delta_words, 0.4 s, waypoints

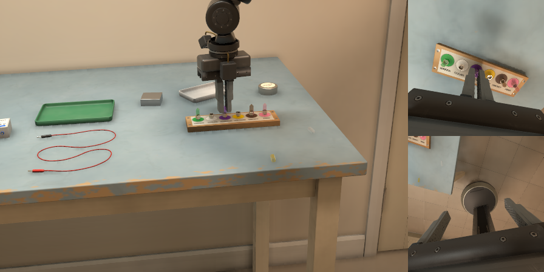R 413 169 1064, 0 100 0, 81 0 58, 110. L 32 447 1149, 0 100 0, 97 0 25, 7. Camera 489, -1 41 91, 100 3 0

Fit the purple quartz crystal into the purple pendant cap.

R right 0 L down 1 tipaway 0 open 13
